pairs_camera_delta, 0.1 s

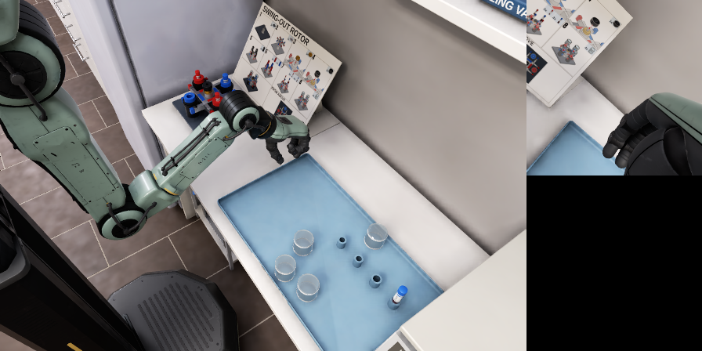R 64 -57 1041, 10 65 75, 82 -48 30, 26, tips 19 34 149, 30 79 150, 8 79 150, -13 48 80. Base. Camera 949, -2 -62 -79

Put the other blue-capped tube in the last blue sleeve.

position x=+36 y=+42 z=-30 rotation rx=-1.4 ry=+4.1 rz=+4.4 grip=+1 thumb thumb_x=+0 thumb_y=-1 thumb_z=+0 index index_x=+0 index_y=+1 index_z=+0 ring ring_x=+0 ring_y=+0 ring_z=+0 | base forward=+0 left=+0 turn_left=+0.0
